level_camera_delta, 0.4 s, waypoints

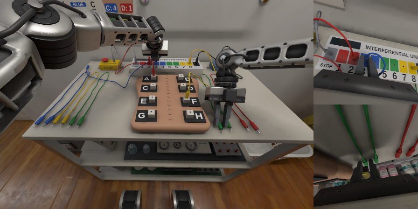R 222 329 232, -6 77 -64, 100 0 -9, 20. L -4 256 581, 3 74 67, 100 -1 -5, 11. Base. Head 0 46. Camera 345, 0 72 70, 100 0 0

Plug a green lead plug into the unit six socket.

R500500501500500500500 L500504500500500500489 B500500500
